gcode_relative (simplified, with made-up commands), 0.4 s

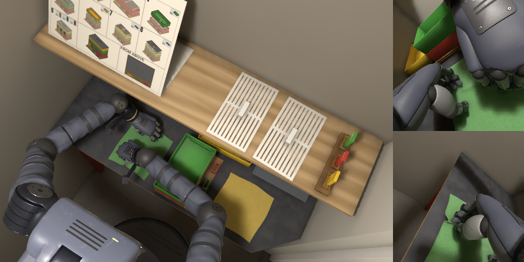R 371 233 735, 0 1 -100, 8 100 1, 0, tips 15 49 120, 22 54 125, 4 44 124, -12 47 122, -28 49 109. L 493 223 736, 0 -2 -100, -9 100 -2, 35, tips 15 -22 125, 21 -72 125, 4 -72 125, -13 -72 122, -28 -74 110. Base. Camera 160 -166 2115, 31 16 -94, 51 -86 3

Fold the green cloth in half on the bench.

T2 G91 G1 X0.4 Y0.2 Z-4.1 A0.0 B0.0 C0.0 S35.0
